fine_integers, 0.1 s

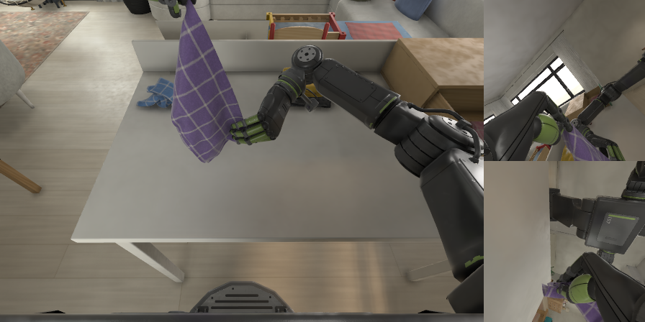R 457 5 974, -5 85 -53, -100 -6 0, 0, tips 15 39 125, 22 50 126, 4 49 126, -13 47 122, -27 49 109. L 432 80 1259, 13 -60 -79, -17 77 -62, 0, tips 10 -53 117, 20 -36 120, 2 -59 127, -12 -47 121, -28 -49 110. Base. Head 0 54. Camera 97 1 1377, 59 0 -81, 0 -100 0
45685,459,97433,-16607,15627,9194,0,1494,3935,12521,2183,5036,12567,443,4862,12584,-1268,4729,12184,-2718,4855,10931,43230,8016,125949,-3163,28925,-9967,0,998,-5313,11662,1953,-3599,11953,222,-5870,12693,-1244,-4662,12109,-2755,-4875,10953,0,0,0,-5,9415

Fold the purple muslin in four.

45607,536,97424,-16604,15628,9196,0,2191,8590,9591,1760,2350,11163,514,3484,11804,-1266,4750,12182,-2710,4929,10929,43229,8017,125963,-3162,28927,-9964,0,1999,-7400,10358,1790,-2416,11164,457,-4283,11884,-1251,-4726,12158,-2743,-4934,10952,-15,6,2,0,9411
